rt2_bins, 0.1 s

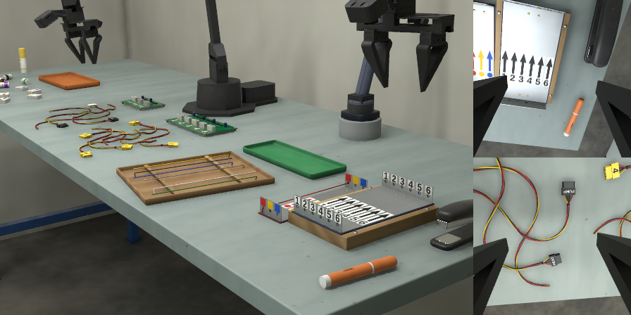R 396 -608 167, -7 10 -99, 4 99 10, 66. L 378 398 234, -1 3 -100, -3 100 4, 66. Camera 1218 1020 427, -60 -74 -29, -77 64 -2

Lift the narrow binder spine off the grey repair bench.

0 128 128 128 128 128 128 14 128 128 128 128 128 128 28
